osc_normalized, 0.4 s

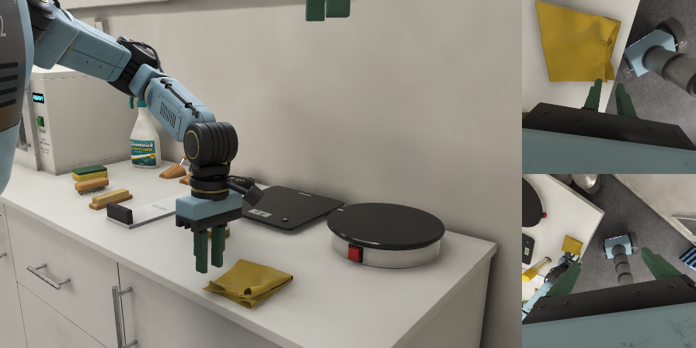R 420 37 459, 0 0 -100, 0 -100 0, 110. L 277 300 56, -5 -5 -100, -69 -72 7, 26. Camera 325 -475 432, 5 96 -27, 100 -6 -1

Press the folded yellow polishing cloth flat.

[0.000, 0.000, 0.000, 0.000, 0.000, 0.000, -1.00, -0.002, -0.010, -0.017, 0.019, -0.023, 0.074, 0.53]
